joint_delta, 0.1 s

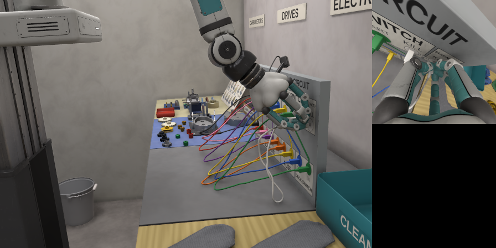R joints 22 60 102 -24 -29 118, 689 -206 211, 72 -8 -69, -32 -92 -23, 3, tips 0 -8 142, 7 -2 142, 3 6 141, -5 12 144, -11 -9 144. Torso joints 946. Base. Camera 376 -941 416, 4 97 -25, 100 -6 -6

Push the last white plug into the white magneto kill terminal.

R497508482499504504524t500522482i469510469m482474470r519468466l534518466 B500500500
